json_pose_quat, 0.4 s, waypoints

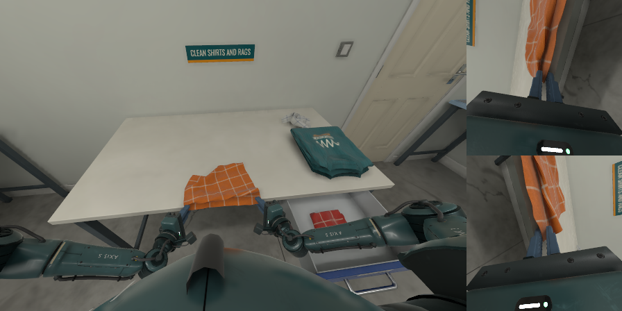R 437 -154 805, 90 28 -33, 34 -1 94, 10. L 434 135 805, 90 -29 -33, -35 -1 -94, 10. Base. Head -7 43. Camera 112 -10 1380, 73 -9 -68, -12 -99 0
{"right": {"position": [0.437, -0.154, 0.805], "rotation": [0.317, 0.518, 0.628, 0.486], "gripper": 0.010}, "left": {"position": [0.434, 0.135, 0.805], "rotation": [0.314, -0.519, 0.630, -0.485], "gripper": 0.010}, "base": [0.000, 0.000, 0.000], "head": [-0.120, 0.749]}

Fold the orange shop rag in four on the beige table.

{"right": {"position": [0.435, -0.153, 0.806], "rotation": [0.317, 0.518, 0.629, 0.485], "gripper": 0.000}, "left": {"position": [0.432, 0.136, 0.806], "rotation": [0.314, -0.520, 0.629, -0.485], "gripper": 0.000}, "head": [-0.122, 0.750]}
